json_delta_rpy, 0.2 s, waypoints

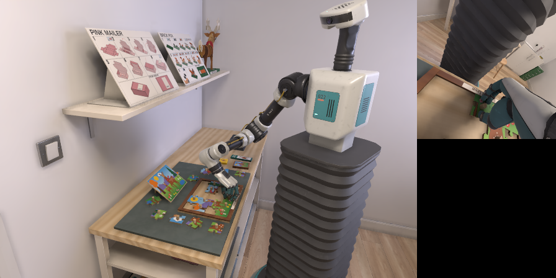R 246 -309 43, 1 1 -100, -37 93 1, 22, tips 15 28 125, 24 65 126, 6 65 125, -10 42 62, -22 40 57. Base. Camera 1018 426 742, -61 -71 -36, -76 65 1

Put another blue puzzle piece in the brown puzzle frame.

{"arm": {"position": {"x": -0.4, "y": -1.6, "z": 6.2}, "grip": 0.22, "thumb": {"thumb_x": -0.2, "thumb_y": 0.0, "thumb_z": 0.0}, "index": {"index_x": -0.5, "index_y": -0.6, "index_z": 0.0}, "middle": {"middle_x": 0.0, "middle_y": 0.7, "middle_z": 0.0}, "ring": {"ring_x": 0.0, "ring_y": 0.0, "ring_z": 1.9}, "little": {"little_x": 0.1, "little_y": 0.0, "little_z": 0.8}}}
